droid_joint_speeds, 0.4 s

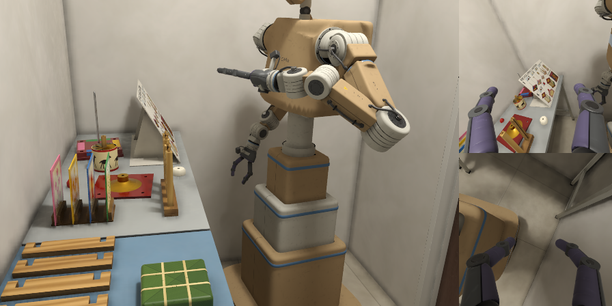R joints -46 12 -1 96 -3 -25 87, 113 -332 612, 40 -1 -92, 25 -96 12, 69, tips 0 -43 146, 0 42 147. L joints 1 52 12 142 -47 17 143, 306 143 1150, 32 -95 -7, -90 -27 -35, 126, tips 0 75 146, 0 -74 147. Torso joints 530. Base. Camera 772 1329 1341, -33 -89 -32, -94 34 2

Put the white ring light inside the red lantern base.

[0.00, 0.00, 0.00, 0.00, 0.00, 0.00, 0.00, 0.45, 0.000, 0.000, 0.000, 0.000, 0.000, 0.000, -0.01, 0.00, 0.01, 0.00, 0.00, 0.01, 0.00, 0.00, 0.000, 0.000, 0.000, 0.000, 0.000, 0.000, 0.000, -0.052, -0.082, -0.536]
